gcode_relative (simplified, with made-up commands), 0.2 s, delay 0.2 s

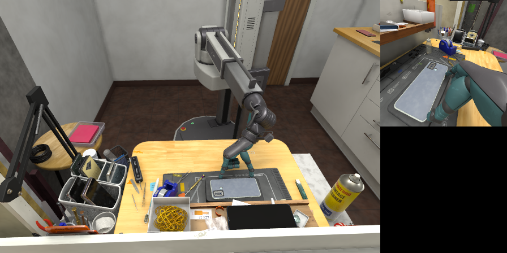R 219 779 46, 6 49 -87, 98 -19 -4, 65, tips 15 -10 122, 15 103 119, 6 37 87, -9 32 78, -19 32 71. Camera 505 1200 683, -20 -74 -64, -96 27 0

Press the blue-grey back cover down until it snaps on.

G91 G1 X10.3 Y21.4 Z4.6 A-7.3 B1.5 C-0.1 S65.3
